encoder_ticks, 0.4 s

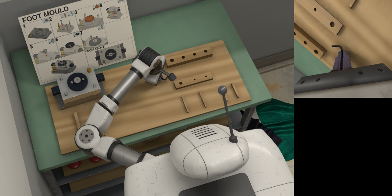R joints -52 82 81 111 95 85 71, 739 -75 40, 15 -24 -96, -75 60 -27, 4. Torso joints 552. Base. Camera -196 278 1684, 46 -15 -88, -30 -95 1
1456,2977,2970,3311,3125,3011,2859,4,552,0,0,2048

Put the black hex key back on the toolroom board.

1461,2974,2985,3303,3134,3009,2867,0,552,0,0,2048
